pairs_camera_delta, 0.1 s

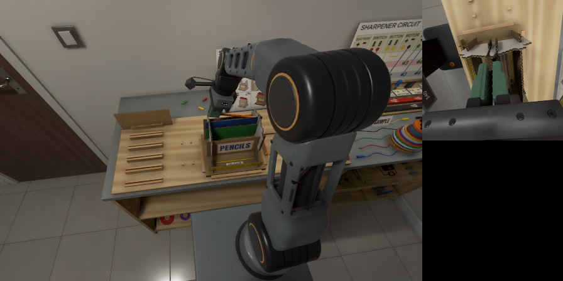R 11 -97 665, -25 58 77, -14 -81 57, 6. Base. Head -8 55. Camera 753, 0 -57 -82

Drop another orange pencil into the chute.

position x=+1 y=+1 z=+1 rotation rx=+0.0 ry=-0.8 rz=+0.6 grip=-6 | base forward=+0 left=+0 turn_left=+0.0 | head pan=-0.1 tilt=+0.0
